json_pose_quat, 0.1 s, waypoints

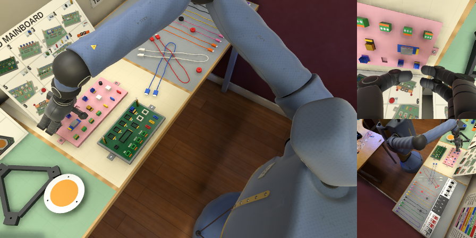R 842 175 799, 43 14 -89, -18 98 7, 16, tips 0 -20 159, 15 19 160, -15 19 160. Base. Camera 233 352 1618, 27 -44 -85, -83 -56 3
{"arm": {"position": [0.842, 0.175, 0.799], "rotation": [0.226, -0.079, 0.969, 0.055], "gripper": 0.016, "thumb": [0.000, -0.020, 0.159], "index": [0.015, 0.019, 0.160], "middle": [-0.015, 0.019, 0.160]}, "base": [0.000, 0.000, 0.000]}

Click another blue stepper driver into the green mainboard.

{"arm": {"position": [0.840, 0.171, 0.795], "rotation": [0.249, 0.138, 0.956, 0.073], "gripper": 0.017, "index": [0.015, 0.018, 0.160], "middle": [-0.015, 0.018, 0.160]}}
